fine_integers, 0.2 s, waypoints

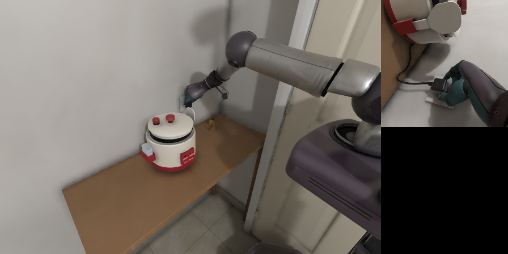R 768 50 981, 65 8 -75, -9 100 3, 18, tips 15 24 124, 15 69 125, 6 45 63, -10 42 56, -22 41 52. Camera -24 537 1401, 72 -45 -53, -54 -84 -1
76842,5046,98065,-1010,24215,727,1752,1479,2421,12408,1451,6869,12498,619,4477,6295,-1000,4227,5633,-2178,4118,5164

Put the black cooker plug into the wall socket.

77223,5154,97893,-981,24205,768,271,1944,5704,11226,2053,3662,11242,619,4479,6286,-1015,4240,5597,-2111,4032,5231
